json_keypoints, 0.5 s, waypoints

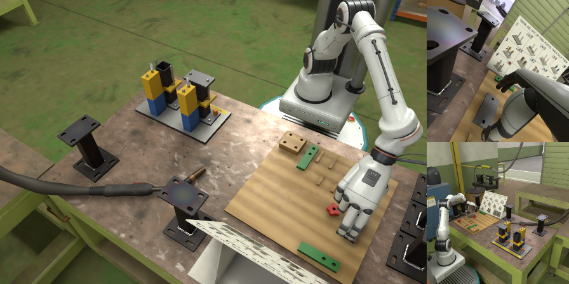R 673 365 68, 1 -1 -100, 99 -12 1, 118, tips 21 -3 177, 34 136 178, 9 136 178, -14 57 94, -30 55 84. Base. Camera 1283 312 981, -53 -39 -76, -54 84 -5
{"arm": {"points": [671.6, 366.0, 188.4, 604.2, 373.6, 67.8, 740.9, 356.6, 69.0], "thumb": [20.9, -3.1, 176.6], "index": [34.0, 135.7, 178.1], "middle": [9.2, 136.2, 178.0], "ring": [-13.9, 57.2, 94.0], "little": [-30.1, 55.3, 84.3]}, "base": [0.0, 0.0, 0.000]}

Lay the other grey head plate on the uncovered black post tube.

{"arm": {"points": [671.8, 366.7, 176.7, 604.5, 374.5, 56.1, 741.0, 357.0, 57.3], "thumb": [21.0, -3.1, 176.6], "index": [34.0, 135.4, 178.1], "middle": [9.2, 135.8, 178.2], "ring": [-14.0, 57.3, 94.0], "little": [-30.2, 55.6, 84.0]}, "base": [0.0, -0.1, 0.000]}
